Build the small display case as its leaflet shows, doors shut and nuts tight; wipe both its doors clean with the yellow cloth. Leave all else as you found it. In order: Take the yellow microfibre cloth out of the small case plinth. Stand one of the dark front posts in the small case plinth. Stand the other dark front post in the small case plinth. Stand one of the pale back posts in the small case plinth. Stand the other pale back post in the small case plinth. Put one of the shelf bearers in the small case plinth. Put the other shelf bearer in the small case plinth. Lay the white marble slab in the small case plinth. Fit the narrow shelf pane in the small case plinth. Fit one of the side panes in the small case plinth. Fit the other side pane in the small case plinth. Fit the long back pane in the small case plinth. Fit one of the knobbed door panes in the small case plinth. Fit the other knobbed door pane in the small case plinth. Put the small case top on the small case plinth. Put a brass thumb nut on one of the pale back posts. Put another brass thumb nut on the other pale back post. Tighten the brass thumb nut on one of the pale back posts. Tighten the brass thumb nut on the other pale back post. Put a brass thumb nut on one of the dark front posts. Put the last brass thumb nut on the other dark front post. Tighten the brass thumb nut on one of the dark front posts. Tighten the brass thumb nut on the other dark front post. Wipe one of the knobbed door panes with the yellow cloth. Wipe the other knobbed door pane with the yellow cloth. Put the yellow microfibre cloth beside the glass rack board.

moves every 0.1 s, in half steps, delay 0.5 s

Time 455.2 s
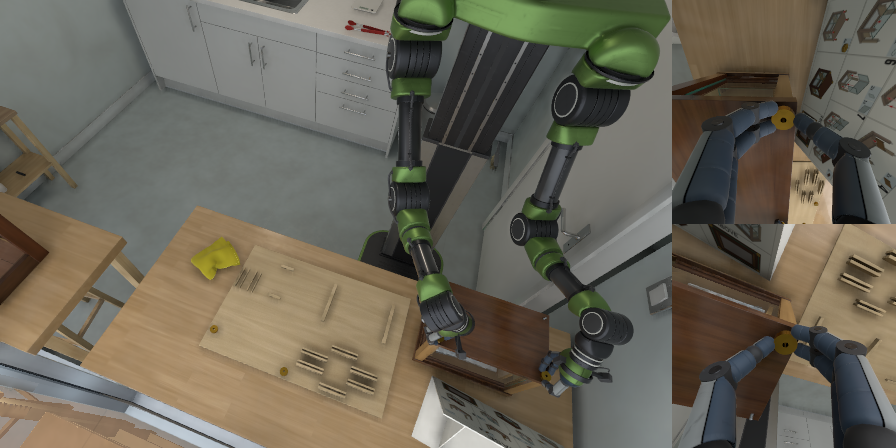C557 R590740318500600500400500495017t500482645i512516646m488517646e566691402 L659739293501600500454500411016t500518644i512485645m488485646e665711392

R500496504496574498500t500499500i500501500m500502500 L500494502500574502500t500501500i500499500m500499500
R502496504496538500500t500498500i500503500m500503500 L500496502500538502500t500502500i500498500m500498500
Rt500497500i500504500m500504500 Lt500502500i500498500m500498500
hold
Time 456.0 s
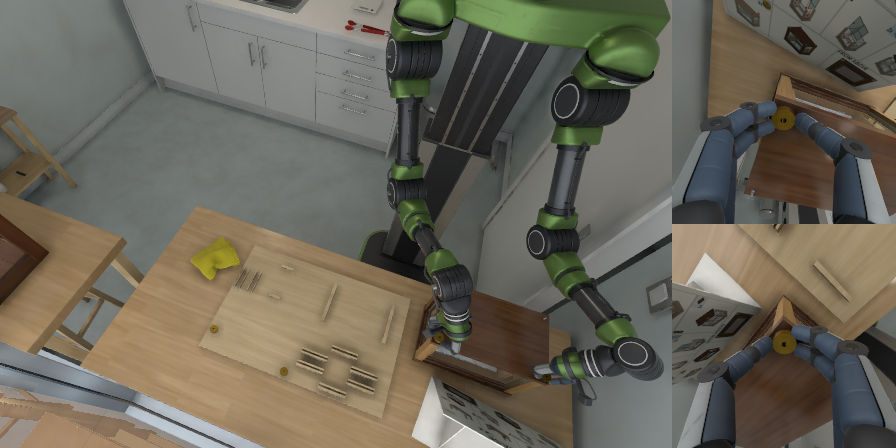C557 R590739318501600500459500591021t500479645i512517646m488518646e569703417 L659739293500600499401500510020t500521644i512483646m488483646e669702377

R498498504500488500500 L498496502500488500500
R498498504500460500500 L500498504500460500500
R498498504500420500500t500499500 L500498504500420500500
R498498502500384500500m500501501 L500498504500384500500
R498498502500362500500 L498496504498362500500
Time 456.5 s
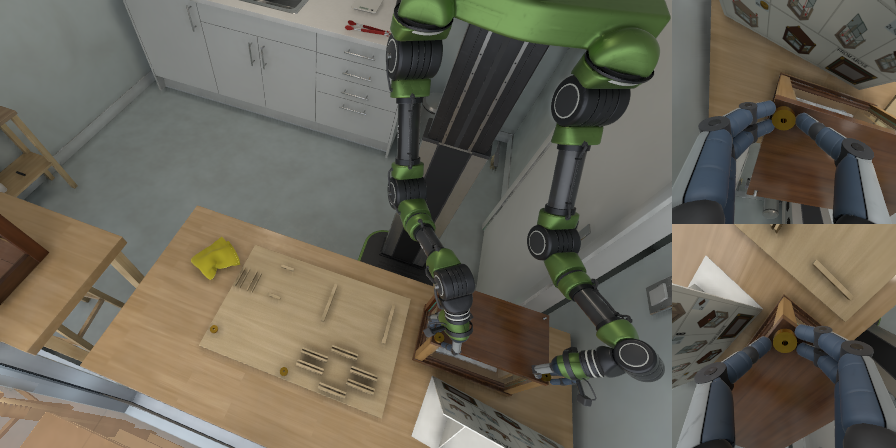C557 R590739318500600499461501592027t500477645i512521646m488522646e569703418 L659739293500600500401500512022t500521644i512482646m488482646e669701376

R498498500500352498500 L496498504498354500500
R500496500500350498500 L498498504498352500500
R500494500500370496500t500505500i500495500m500494500 L498496502496372502500t500501501
R502494502500408496500 L498496500496408502500t500492498i500506498m500507498
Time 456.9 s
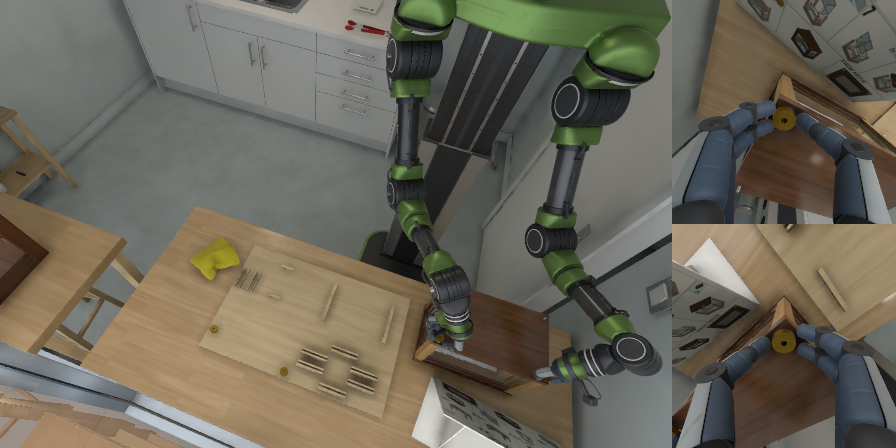C557 R590740318500600500438500578029t500476646i512523647m488522646e568703417 L659739293501600500401501485022t500522644i512482646m488482646e669703379

Rt500505500i500495500m500494500 Lt500482494i500514495m500515495
R500498504500486498500t500501500i500499500m500498500 L498496502498488500500t500476489i500519492m500520492
R498498504500530500500t500506498i500496499m500495498 L498496504498530498500i500518493
R498498504500578500500t500512495i500492497m500490496 L498498504500578498500t500478490i500519493m500521492
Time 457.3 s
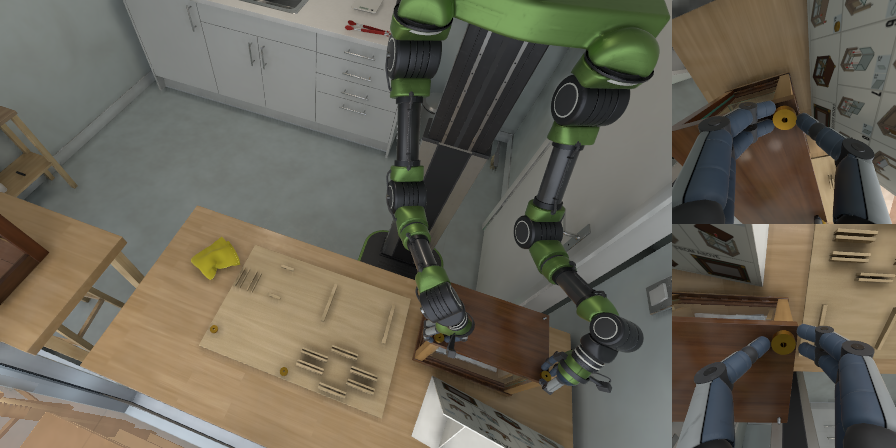C557 R590740318499600500400499510030t500476645i512522647m488523647e566696407 L659739294501600501442502419022t500522644i512482646m488482646e666709389

R498498504500618500500t500507497i500495498m500494497 L498496504500616498500i500518493
R498498504500640500500t500507498m500494498 L498496504500638500500
R498496504498648500500t500509497i500495499m500493498 L498496504500648502500i500516493m500519492
R500496504498650498500t500512496i500493498m500491497 L498496504500652502500t500479491m500518492
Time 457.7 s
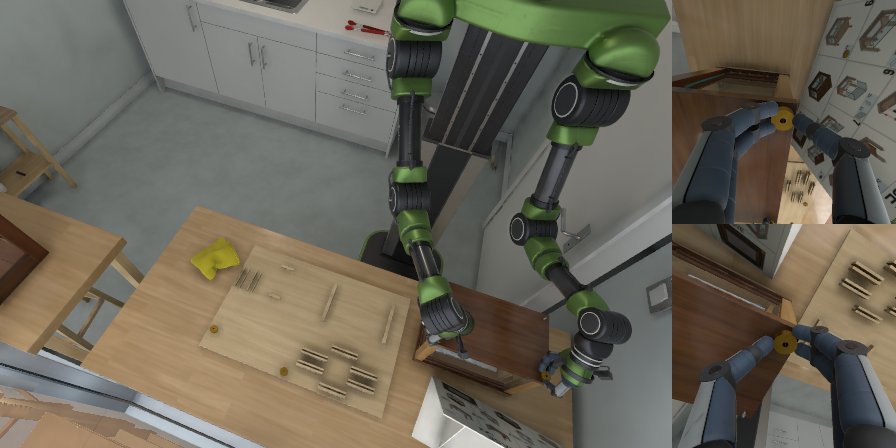C557 R590739318500600500402500481021t500480646i512518647m488518647e566690401 L659739293500600500467500406015t500517643i512486645m488485645e664711392

R500496504496630498500t500506498i500497499m500495499 L498496504500632502500t500489496i500508497m500509496
R502496504496592498500t500500499i500501500m500501500 L498496504500594504500t500501500i500501500m500501500
Rt500498500i500502500m500502500 Lt500501500i500499500m500499500
R502496504498512500500t500497500i500503500m500503500 L498496504502514502500t500502500i500498500m500498500
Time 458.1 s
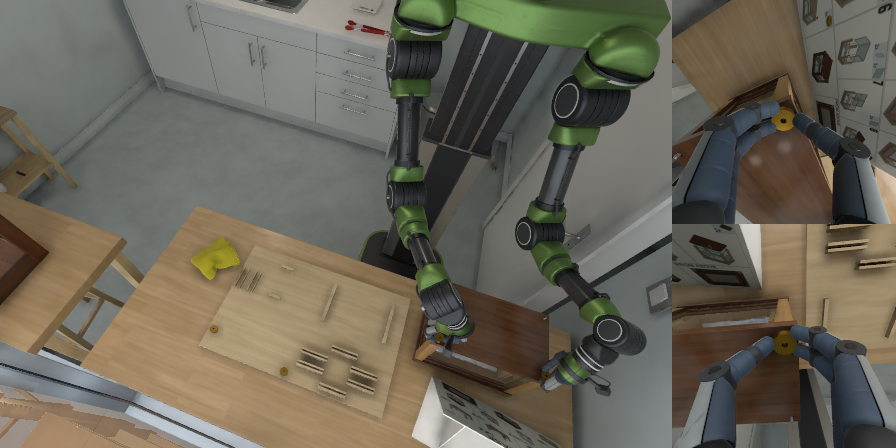C557 R590740318499600501409499542018t500481645i512515646m488517646e566697409 L659739293502600500419502441015t500518643i512487645m488486646e667708388

R500498504500470502500t500497500i500503500m500503500 L500498504502470500500t500502500i500498500m500498500
R498500504500422502500m500503500 L500498504500422500500
R496500502500384502500t500499500 L500500504500384500500
R498498502498362500500i500502500m500502500 L498498504498362500500
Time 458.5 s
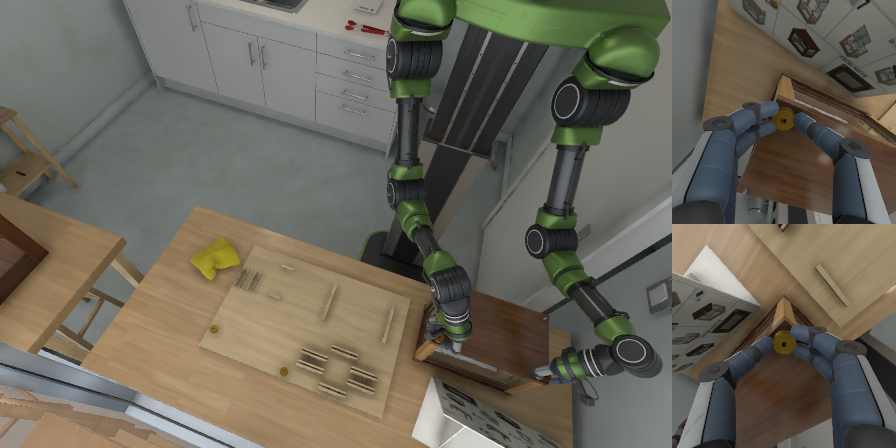C557 R590739318501600500454500589019t500480645i512516646m488517647e568703417 L659739293501600499400501505018t500520644i512485646m488484646e669703378

R498496500500354498500i500503500m500502500 L498496502498354500500
R500496500500350496500t500499500 L498496502498350500500
R500496500500370496500t500503501i500496501m500495500 L496496502496372502500t500501502i500502501m500502501
R502496502500408496500i500496501m500495500 L496496500496408502500t500497500i500503499m500504499
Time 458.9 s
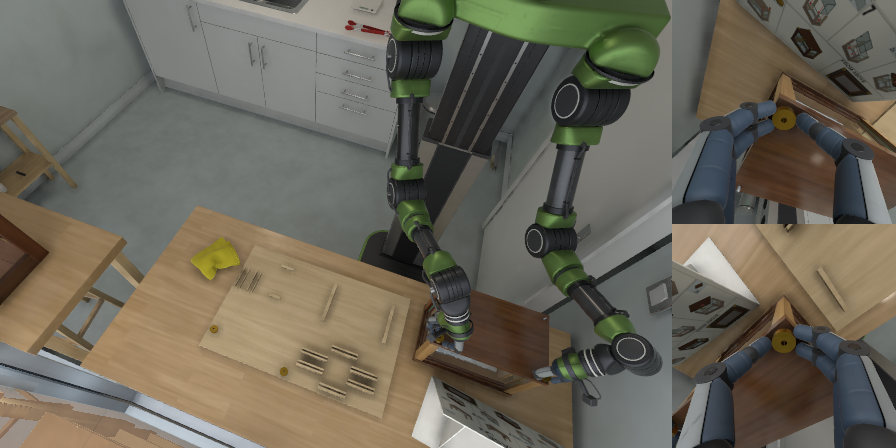C557 R590740318499600501438499578026t500477645i512519646m488520646e568703416 L659739293501600500401501485022t500522644i512483646m488482646e669703379

Rt500504500i500496500m500495500 L496496502496452500500t500486496i500511496m500512496
R500496504500488498500t500502500i500499500m500499500 L498496502498488500500t500476489i500519492m500520491
R498498504500530500500t500506498i500495498m500495498 L498496504498530498500t500478490i500519492m500520491
R498498504500578500500t500512496i500490497m500491497 L498496504500578498500m500520492
